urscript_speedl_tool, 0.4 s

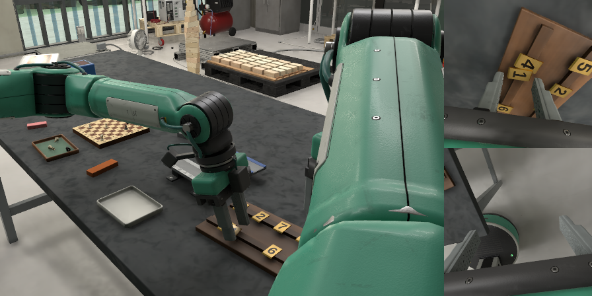R 135 298 363, 0 100 0, 58 0 -81, 110. L 15 463 634, 23 97 -11, 52 -3 85, 40. Camera 1297, -1 44 90, 100 2 0

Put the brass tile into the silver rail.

speedl(in_tool([0.000, 0.000, 0.000, 0.00, 0.00, 0.00]), a=5) # right
rq_move(0) # right
speedl(in_tool([0.003, 0.000, 0.008, 0.00, 0.00, 0.00]), a=5) # left
rq_move(163) # left
